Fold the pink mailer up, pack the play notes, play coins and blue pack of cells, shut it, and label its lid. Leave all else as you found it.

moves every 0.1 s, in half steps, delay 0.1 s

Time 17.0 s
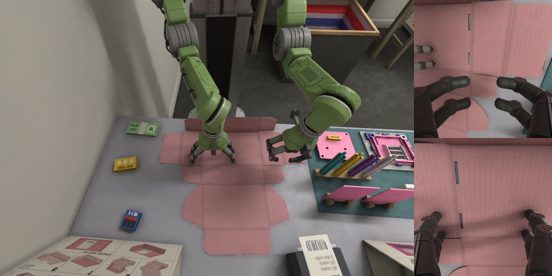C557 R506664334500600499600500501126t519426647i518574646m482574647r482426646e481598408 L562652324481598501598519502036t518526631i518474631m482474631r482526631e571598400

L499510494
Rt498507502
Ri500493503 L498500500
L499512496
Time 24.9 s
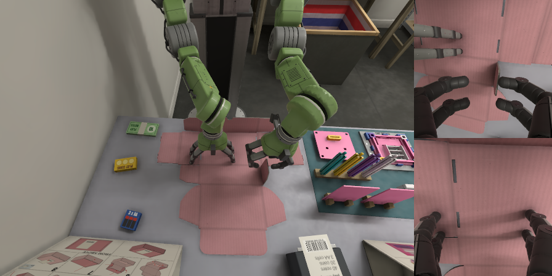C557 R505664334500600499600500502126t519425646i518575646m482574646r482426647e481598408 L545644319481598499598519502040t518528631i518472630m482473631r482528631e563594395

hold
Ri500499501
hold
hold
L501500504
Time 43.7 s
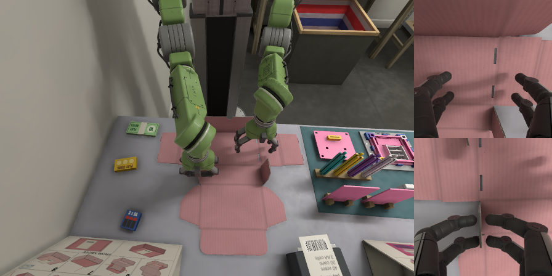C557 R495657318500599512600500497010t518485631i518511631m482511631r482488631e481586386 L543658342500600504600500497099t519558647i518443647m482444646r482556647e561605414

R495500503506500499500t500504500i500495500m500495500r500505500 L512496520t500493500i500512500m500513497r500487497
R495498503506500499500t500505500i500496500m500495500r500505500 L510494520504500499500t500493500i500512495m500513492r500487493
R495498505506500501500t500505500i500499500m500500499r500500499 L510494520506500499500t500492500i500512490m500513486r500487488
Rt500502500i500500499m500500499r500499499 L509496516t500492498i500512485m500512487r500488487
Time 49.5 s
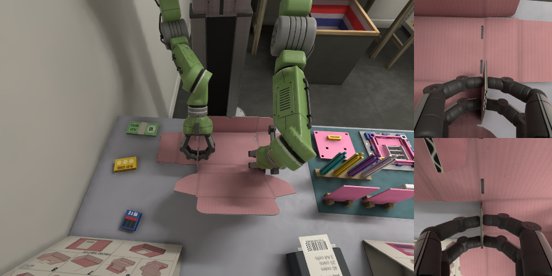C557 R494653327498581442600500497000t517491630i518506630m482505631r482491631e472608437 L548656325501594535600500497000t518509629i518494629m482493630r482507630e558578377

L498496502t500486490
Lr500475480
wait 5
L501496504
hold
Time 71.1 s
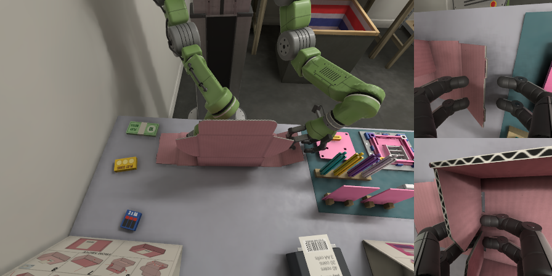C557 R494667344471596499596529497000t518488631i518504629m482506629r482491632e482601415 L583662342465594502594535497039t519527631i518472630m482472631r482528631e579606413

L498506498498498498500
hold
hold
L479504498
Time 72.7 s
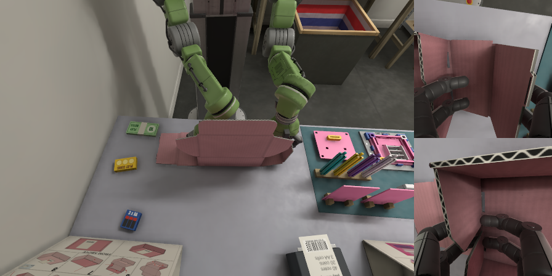C557 R494667344471596499596529497000t518488631i518504629m482506629r482491632e482601415 L562656342511599499599489498041t519529631i518472630m482472631r482529631e565608418

L447458500502500502500r500497499
L439462502502500512500i500500501
L435470501502500518500t500498500
L435480501502500518500r500498500
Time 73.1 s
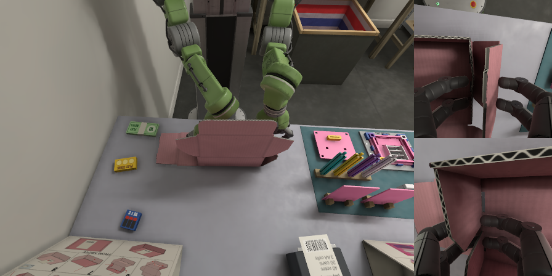C557 R494667344471596499596529497000t518488631i518504629m482506629r482491632e482601415 L552648343509600499600491498040t518528630i518472631m482472631r482527630e562606416

L439488500501500516500r500499500
L461496500r500501500
L489498498502500508500
L538492496501500516500
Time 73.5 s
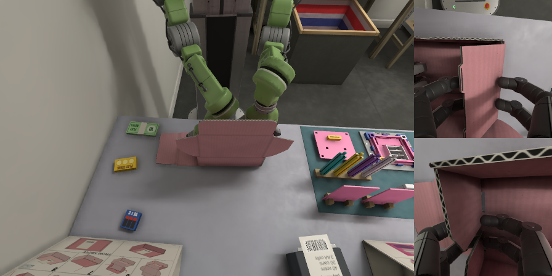C557 R494667344471596499596529497000t518488631i518504629m482506629r482491632e482601414 L542645343501600499600499498039t518527631i518472631m482472631r482527630e560605414

L581486496502500528500
L605488495500500533500
L609490495500500533500
L605486495502500532500t500501500
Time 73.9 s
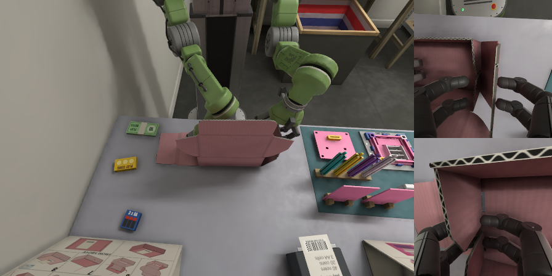C557 R494667344471596499596529497000t518488631i518504629m482506629r482491632e482601415 L557643343482598500598518497038t518526630i518472631m482472631r482528630e567605415

L601478496502500532500
L597482495500500531500
L591502496502500528500
L571534496502500522500
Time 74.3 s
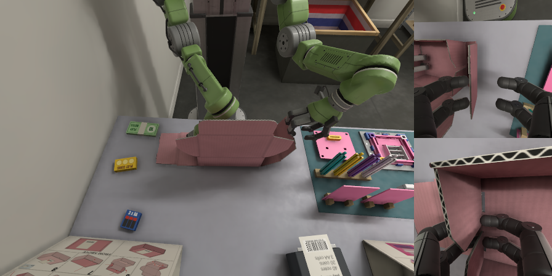C557 R494667344471596499596529497000t518488631i518504629m482506629r482491632e482601415 L577639342459591500591541497039t518527630i518472631m482472631r482528630e578602413

L540560498501500516500
L482556500500500508500
L431536500
L396516502
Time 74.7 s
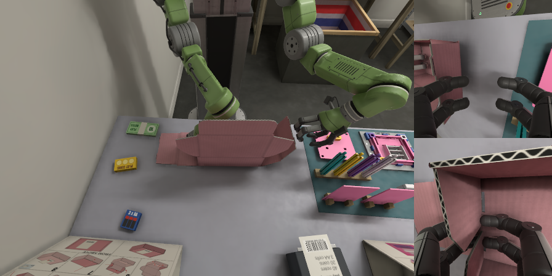C557 R494667344471596499596529497000t518488631i518504629m482506629r482491632e482601415 L581649342449586502586551497039t518527630i518472631m482472631r482528630e584603411

L389504504
L394500503
L409502502
L443502501i500500499
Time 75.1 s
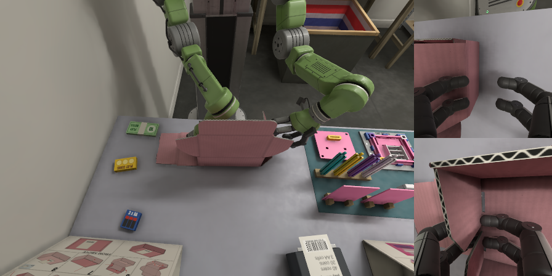C557 R494667344471596499596529497000t518488631i518504629m482506629r482491632e482601414 L560650342451587501587549497039t518527630i518472631m482472630r482528630e576607415

L478502500
hold
hold
L469502498
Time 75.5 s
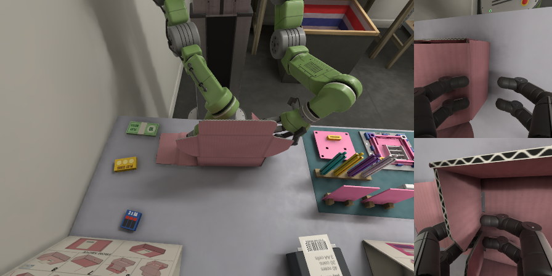C557 R494667344471596499596529497000t518488631i518504629m482506629r482491632e482601415 L555650343450587501587550497039t518527630i518473630m482472630r482528630e573607417

L441504500500500498500
L439518500498500488500i500499501
L455536501491498477500m500497503
L476542495479496465500i500496503m500497502
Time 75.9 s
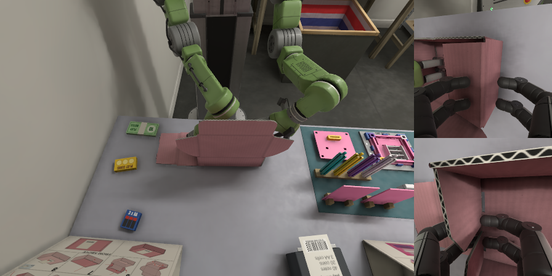C557 R494667344471596499596529497000t518488631i518504629m482506629r482491632e482601414 L547652343454589500589546497038t518527630i518474629m482473630r482528630e571608418

L492538489466496462500m500499501
L497528486458494462500i500499502
L499520486454492464500i500501501
L499514484451488467500
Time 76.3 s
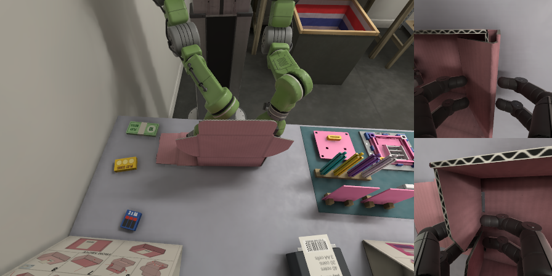C557 R494667344471596499596529497000t518488631i518504629m482506629r482491632e482601414 L545658340479595477598520493043t518528630i518469632m482472631r482528630e567611428

L501512484452488473500t500497500i500498500m500503499r500498500
L502508489462492483500t500495500m500506499r500495500
L505504495472496491500t500496500
L508504498478496494500m500505500r500496500
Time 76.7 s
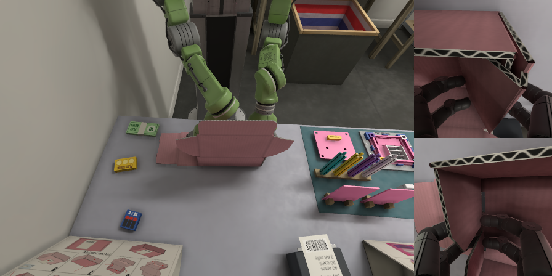C557 R494667344471596499596529497000t518488631i518504629m482506629r482491632e482601414 L546660337496587450600503496041t518524630i518467632m482475630r482525630e567614441

L506504499481498496500t500499500m500505500r500496500
L506504499483498495500t500499500m500500501r500496500
L506504501485498497500t500498500r500496501
L504504499489498498500t500498500m500500499r500496500
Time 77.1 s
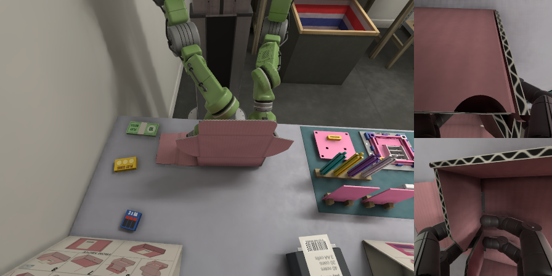C557 R494667344471596499596529497000t518488631i518504629m482506629r482491632e482601414 L547660337499580439600499498040t518522631i518466632m482477631r482520630e569614448

L502502500496498499500t500498500m500500499r500495500
L502502498500498498500t500498500r500495500
L502502498t500498500r500495500
Lt500498500r500495500
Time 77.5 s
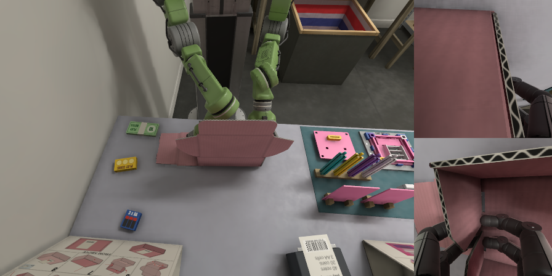C557 R494667344471596499596529497000t518488631i518504629m482506629r482491632e482601414 L548660337501578437600498499038t518520631i518466632m482476631r482515630e569614450

L502504498500500498500t500498500r500495500
Lr500501500
L500502498t500498500r500501500
hold
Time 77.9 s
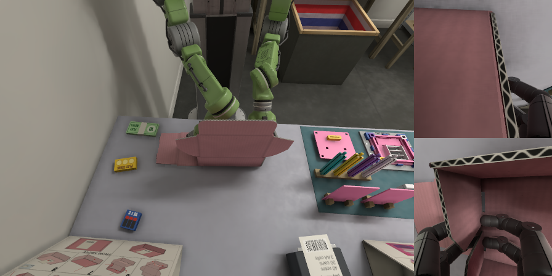C557 R494667344471596499596529497000t518488631i518504629m482506629r482491632e482601414 L548660337501577437600498499036t518518631i518466632m482476631r482513631e569614450

Lt500498500
hold
Lt500498500
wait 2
Lt500499500
hold
Lt500502500
Lt500500498i500509498m500507497r500493496
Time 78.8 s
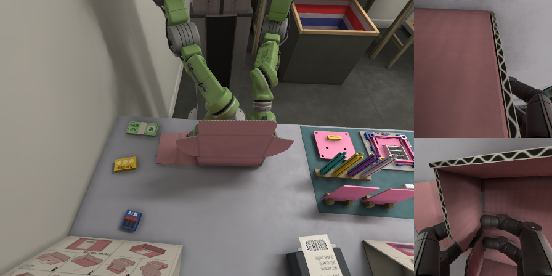C557 R494667344471596499596529497000t518488631i518504629m482506629r482491632e482601414 L548660337501577437600498499032t518514631i518466632m482476631r482513631e569614450

Lt500493494i500520493m500517492r500484490
Lt500486490i500529486m500525485r500476483
Lt500487492i500526487m500524485r500476482
Lt500490494i500518491m500521487
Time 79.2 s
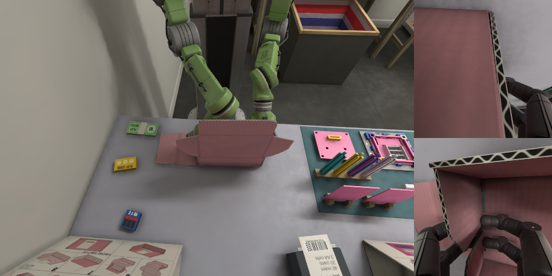C557 R494667344471596499596529497000t518488631i518504629m482506629r482491632e482601414 L549661337502577437600498500013t518510626i518480628m482484628r482509628e569614450

Li500512495m500519488r500478484
hold
hold
Li500512494
Lm500520487
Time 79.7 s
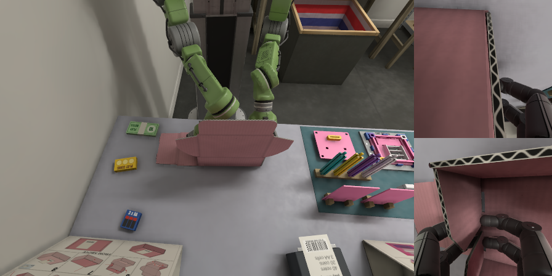C557 R494667344471596499596529497000t518488631i518504629m482506629r482491632e482601415 L549661337501578437600498499010t518508626i518482628m482484628r482508628e569614450

hold
Lr500479483
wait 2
L494506499501496496500t500494496i500510496m500518488r500480485
L494514499500494492500t500496497i500507497m500515490r500483487
L494522499t500497498i500504499m500513492r500485489
L494528501t500498499i500501500m500512493r500486491
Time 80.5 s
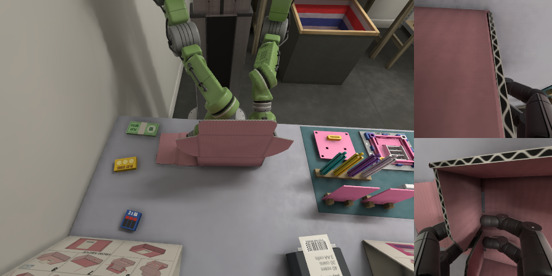C557 R494667344471596499596529497000t518488631i518504629m482506629r482491632e482601414 L549661337505577437600495502009t518508626i518483627m482485628r482508628e569614449

L494534501502498500500i500503499m500509496r500487493
L495542503t500499500i500502499r500488494
L495546503i500501499m500507497
L495550503t500499500i500499500m500506498r500489494
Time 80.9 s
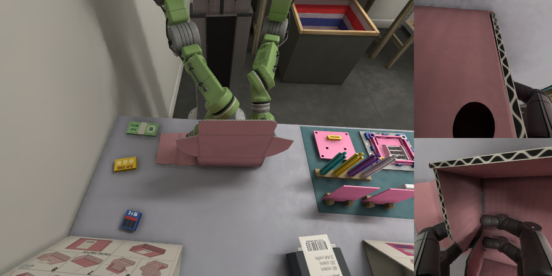C557 R494667344471596499596529497000t518488631i518504629m482506629r482491632e482601414 L549662336506577436600494503007t518509626i518486626m482487626r482508627e569614449

L496550503
Li500498501m500505499r500488495
Lm500504499
hold
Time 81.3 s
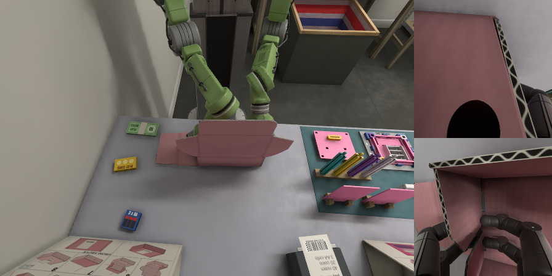C557 R494667344471596499596529497000t518488631i518504629m482506629r482491632e482601414 L549664337506579438600494503010t518510626i518485626m482488626r482509627e569614447

Lt500498499r500488494
hold
Rt500512492i500486490m500484490r500520486 L498538500t500499500m500503499r500491496
Rt500517487i500479483m500477483r500527478 L498530500m500501500r500496499
Rt500518487i500478482m500476482r500528477 L498520500t500501500m500499500r500500501
Ri500477482 L498510500i500498500m500498500r500501500
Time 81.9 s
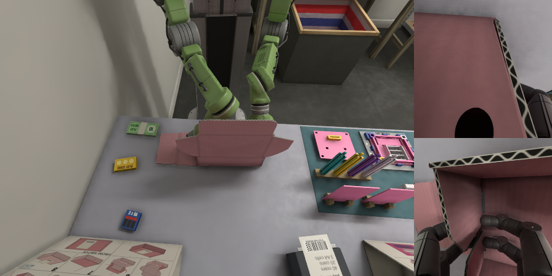C557 R494667344471596499596529497000t518488631i518504629m482506629r482491632e482601414 L548664337506579439600494503011t518511627i518484627m482488626r482510628e569614447

Rt500514490i500482487m500481487r500523484 L498500500t500502500i500497500m500497500r500501500
R491520508504500501500t500505497i500494496m500493496r500509495 L498492500t500502499i500497500m500497500r500502499
R491516506503500495500t500499500i500501500m500501500r500501500 L498486500496500499500t500503500r500502499
R491514506502500489500i500502500m500502500r500499500 L498490500510502500500t500502500i500499500m500500501
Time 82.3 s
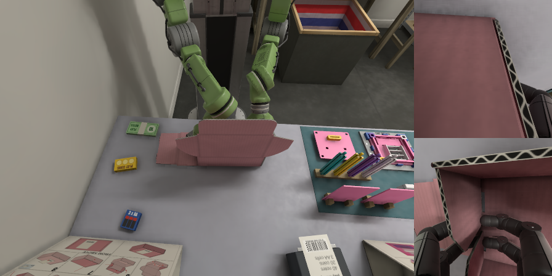C557 R494667344474597500597526497000t518488631i518504629m482506629r482491632e481601415 L548663337506579438600494503017t518514627i518481627m482485626r482513629e569614448

R493508507502500487500t500498500i500502500m500502500r500498500 L499498504527502501500t500501500i500502500m500501500
R495504507501500485500t500497500i500503501m500503501r500498500 L499504506535502503500t500502501i500503501m500500501r500503501
R495498505501500485500t500494500i500509501m500507501r500493500 L500508510537502503500t500503502i500501502m500497502r500505502
R496494503501498484500t500490501i500518501m500515501r500489499 L500508510539500502500t500504503i500499503m500496503r500505502
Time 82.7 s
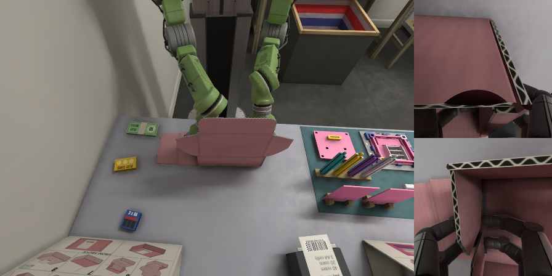C557 R493667344484599500599516497005t518485631i518507629m482509629r482489632e479602417 L548663338504588454600495500018t518516627i518483628m482485627r482515628e567614443

R498492502499500484500t500488501i500519501m500517501r500485499 L500508510539500502500i500498502m500496503
R498492502498500482500t500493500i500513501m500512501r500490499 L500508508540502504500r500502501
R498486502498500482500t500497500i500506501 L500508510540502504500t500501501i500499501
R498456502499500484500 L500508508540502504500m500499501
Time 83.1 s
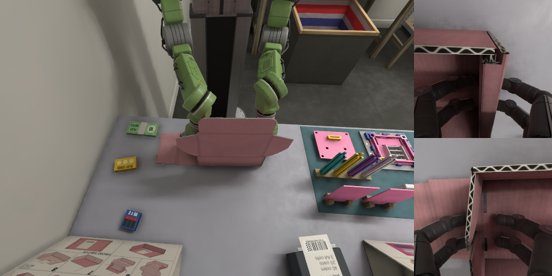C557 R493666344497600500600503497035t518474631i518525630m482525630r482475631e476603419 L548665341502598479600498498023t518519630i518481630m482481630r482519630e565612431

R498424502499500486500t500500499 L500508508537500503500t500496501i500502501m500502501r500498501
R496404501501500485500 L499504506525500501500t500494500i500505500m500504500r500495500
R490408502501500485500 L501502504m500505500
R459436508501500485500 Lt500496500i500505500m500505500r500495500
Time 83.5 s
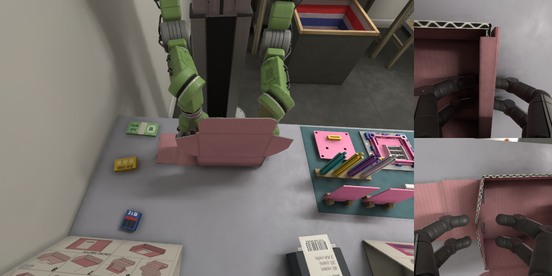C557 R493651344508600499600492497036t518474631i518526630m482526630r482474631e474601420 L548666343500600500600500498016t518515631i518483631m482483630r482516631e563608419

R425468515501500485500 Li500505500m500505500r500495500
R405492517502500487500 Lt500498500i500505500m500505500r500495500
R404506511500500490500 Lt500497500i500505500m500505500r500495500
R413528503 L500502502t500496500i500500499m500499500r500500499
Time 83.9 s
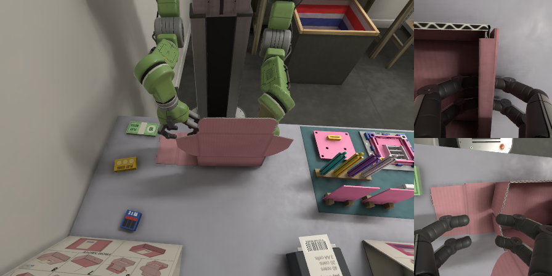C557 R478644347517598499598483497036t518474630i518526630m482526630r482474631e470599422 L548667343500600500600500498008t518512631i518488631m482488631r482512631e563608418

R420548496 L500504502t500498498i500505497m500505497r500495497
R429558494 L500510502501500494500t500492494i500515490m500515490r500484490
R440560494 L500516502500500488500t500487489i500524483m500524483r500476483
R463562497 L500520502499500484500t500485489i500525481m500525482r500475481
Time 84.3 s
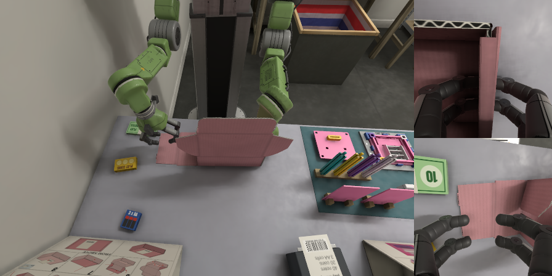C557 R462654346519598500598481498036t518474630i518526630m482526630r482474631e465600422 L548667342503600500600497498005t518510629i518490629m482490629r482510630e563608418

R485560499 L503524504500500482500i500525483
R498540500 L503522504501500484500i500525483
R502516498 L503520504501500485500
L503518504501500485500
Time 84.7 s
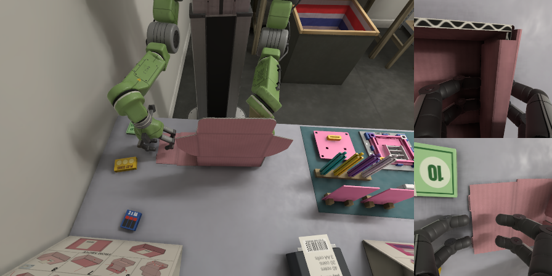C557 R459664346519598499598481498036t518474630i518526630m482526630r482474631e464603421 L548667342513599498599486498005t517511629i518490628m482490628r482511629e560608417

R504500499500500500500 L505518503501500485500
L505518503502500489500
hold
hold
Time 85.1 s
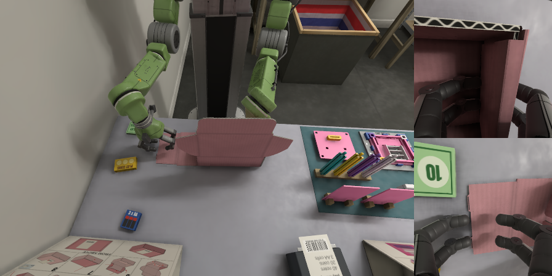C557 R459664346519598499598481498036t518474630i518526630m482526630r482474631e464603421 L548667342518598499598482498005t517512630i518491628m482490628r482511630e559607417

hold
hold
R502500498
R501500496
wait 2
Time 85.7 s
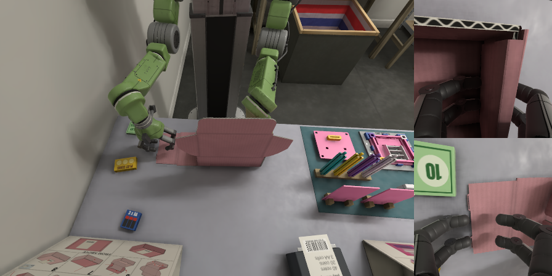C557 R459664345519598499598481498036t518474630i518526630m482526630r482474631e464603421 L548667342517598499598483498005t517511630i518491628m482490628r482511630e559607417

hold
R500516500
R498528500
R502524502500502500500
R510510500
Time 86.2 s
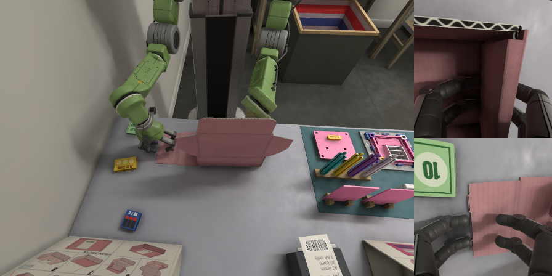C557 R459666345519598499598481498036t518474630i518526630m482526630r482474631e464603420 L548667342517598499598483498005t517511630i518491628m482490628r482511630e559607417

R516504501
R516502501t500500501
R512494500
R512484500
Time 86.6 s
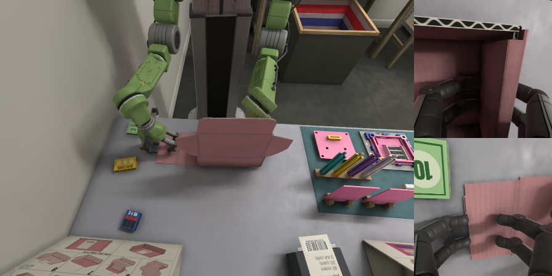C557 R460667345518598499598482497037t518472630i518526630m482526630r482473631e465604421 L548667342517598499598483498005t517512630i518491628m482490628r482511630e559607416

R512474500
R516468499t500504499r500503499
R522464500t500500499i500497499m500497500r500506498
R528460498t500508496i500485493m500486494r500517492
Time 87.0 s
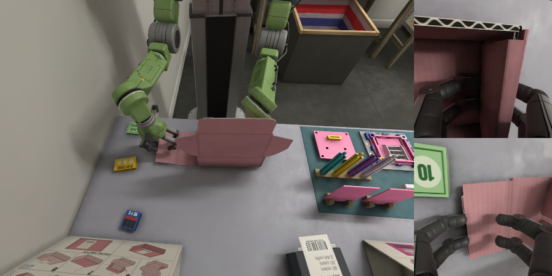C557 R461663345518598499598482497040t518470632i518526630m482526630r482471632e465603421 L548667342517598499598483498005t517512630i518491628m482490628r482511630e559607417

R536460499t500513494i500480490m500480490r500523488
R547464499t500509497i500488495m500488494r500518492
R555472499i500497502m500497501r500511499
R553480500t500496504i500517508m500516508r500489507
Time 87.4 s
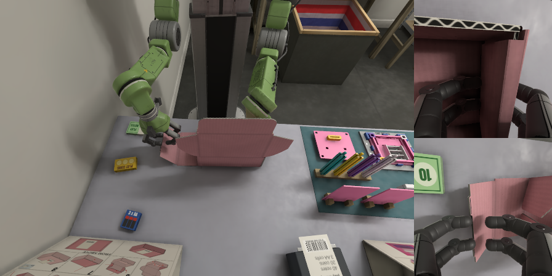C557 R467654345518598498598482497015t518478626i518509623m482509623r482486624e466601421 L548667342518598499598482498005t517512630i518491628m482491628r482511630e559607416

R536490499t500494506m500516507r500486507
R512502500t500497506i500510504m500510504r500490505
R476518501500500492500t500494506i500507501m500507501r500489503
R445530503501500484500r500490502
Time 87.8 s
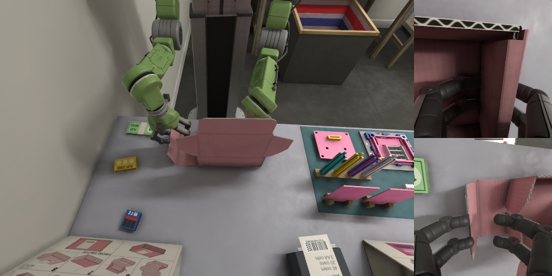C557 R473650345518598499598482497034t518474629i518524630m482523630r482478630e468601421 L548667342517598499598483498005t517512630i518491628m482490628r482511630e559607416

R429542504499500476500t500495504r500490501
R433546503499500476500t500499501m500502500r500498500
R459550500499500484500t500502498r500502499
R488552500t500503497r500504499
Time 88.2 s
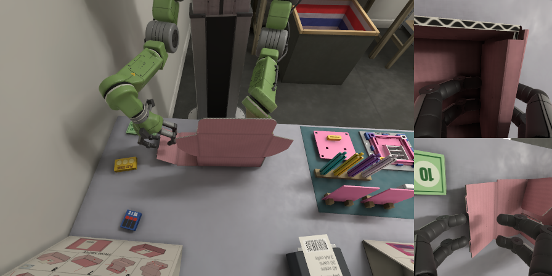C557 R461657345532595499595468497043t518469634i518528631m482527631r482468631e463602420 L548667342517598499598483498005t517512630i518491628m482490628r482511630e559607417

R502538500
hold
Rt500501499
hold
